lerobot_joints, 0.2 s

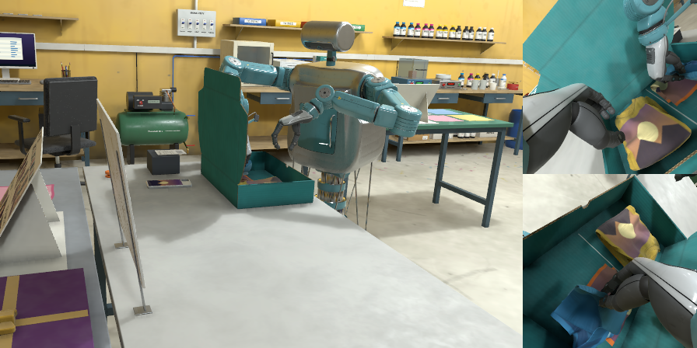R joints 109 15 -121 83 107 -53 -6, 504 -70 60, -18 -41 -90, 36 82 -44, 0, tips 14 37 126, 21 53 126, 3 50 126. L joints 78 54 -66 125 51 -68 46, 509 153 179, 16 -8 -98, -89 42 -18, 38, tips 15 -20 124, 21 -73 125, 4 -73 125. Torso joints 278. Base. Camera 1841 1336 568, -69 -67 -27, -70 71 5
{"right_j1.pos": 109.3, "right_j2.pos": 14.5, "right_j3.pos": -121.2, "right_j4.pos": 82.6, "right_j5.pos": 106.6, "right_j6.pos": -53.0, "right_j7.pos": -5.7, "right_grip.pos": 0, "right_thumb_x.pos": 14.1, "right_thumb_y.pos": 36.6, "right_thumb_z.pos": 125.6, "right_index_x.pos": 21.4, "right_index_y.pos": 52.6, "right_index_z.pos": 126.0, "right_middle_x.pos": 2.9, "right_middle_y.pos": 49.8, "right_middle_z.pos": 126.0, "left_j1.pos": 77.5, "left_j2.pos": 53.9, "left_j3.pos": -66.3, "left_j4.pos": 125.4, "left_j5.pos": 50.8, "left_j6.pos": -67.5, "left_j7.pos": 46.2, "left_grip.pos": 39, "left_thumb_x.pos": 15.3, "left_thumb_y.pos": -20.4, "left_thumb_z.pos": 124.2, "left_index_x.pos": 21.0, "left_index_y.pos": -73.0, "left_index_z.pos": 125.1, "left_middle_x.pos": 4.1, "left_middle_y.pos": -73.0, "left_middle_z.pos": 125.2, "t1.pos": 278.1, "forward.pos": 0.0, "left.pos": 0.0, "turn_left.pos": 0.0}

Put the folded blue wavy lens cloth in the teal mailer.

{"right_j1.pos": 107.8, "right_j2.pos": 11.8, "right_j3.pos": -121.1, "right_j4.pos": 79.1, "right_j5.pos": 106.9, "right_j6.pos": -54.1, "right_j7.pos": -6.0, "right_grip.pos": 1, "right_thumb_x.pos": 16.5, "right_thumb_y.pos": 55.3, "right_thumb_z.pos": 119.4, "right_index_x.pos": 20.5, "right_index_y.pos": 42.7, "right_index_z.pos": 122.3, "right_middle_x.pos": 4.1, "right_middle_y.pos": 43.1, "right_middle_z.pos": 123.0, "left_j1.pos": 77.5, "left_j2.pos": 53.9, "left_j3.pos": -66.2, "left_j4.pos": 125.4, "left_j5.pos": 50.8, "left_j6.pos": -67.5, "left_j7.pos": 46.2, "left_grip.pos": 39, "left_thumb_x.pos": 15.3, "left_thumb_y.pos": -20.1, "left_thumb_z.pos": 124.0, "left_index_x.pos": 20.9, "left_index_y.pos": -72.4, "left_index_z.pos": 125.4, "left_middle_x.pos": 4.1, "left_middle_y.pos": -73.1, "left_middle_z.pos": 125.2, "t1.pos": 278.1, "forward.pos": 0.1, "left.pos": 0.2, "turn_left.pos": 0.0}
